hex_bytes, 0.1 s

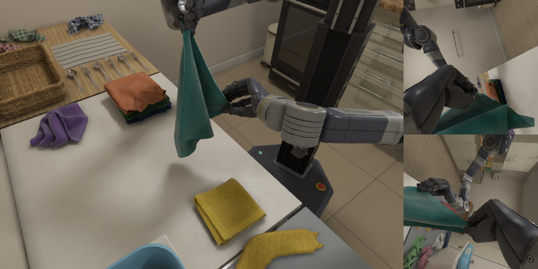R -28 210 499, 8 58 -81, 100 -1 9, 0, tips 18 42 124, 22 54 127, 4 45 125, -13 47 121, -28 49 110. L 66 424 518, -78 50 37, -38 8 -92, 0, tips 14 -38 125, 22 -52 126, 3 -48 126, -13 -47 122, -27 -49 110. Base. Camera 1415, 0 71 70, 100 0 0

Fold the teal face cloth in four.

7F97E6837851822862FFF80080080080080080080080080080080080080080080080F7D87C17CA8327A7FFF800800800800800800800800800800800800800800800800800800
